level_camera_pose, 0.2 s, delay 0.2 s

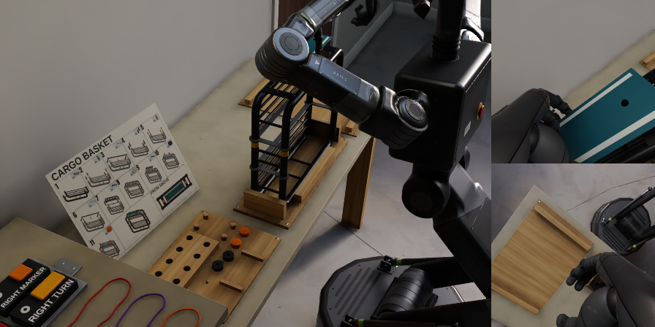R 349 789 1875, -70 61 37, 54 79 -29, 41, tips 15 19 124, 24 75 125, 6 75 125, -10 40 66, -21 39 60. L 159 756 1519, 0 100 0, 89 0 -46, 51, tips 16 -1 125, 15 -90 126, 7 -45 63, -10 -42 56, -22 -42 51. Base. Camera 1180, 0 60 80, 100 0 0
R587697719430561537554579471041t500500500i500500500m500500500r500500500l500500500 L540689630500600500589500454051t500500500i500500500m500500500r500500500l500500500 B500500500

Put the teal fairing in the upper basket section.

R587697719430561537554579471042t500499500i500500501m500501500 L540690631500600500588500453036t500486501i500513501m500500501l501500500
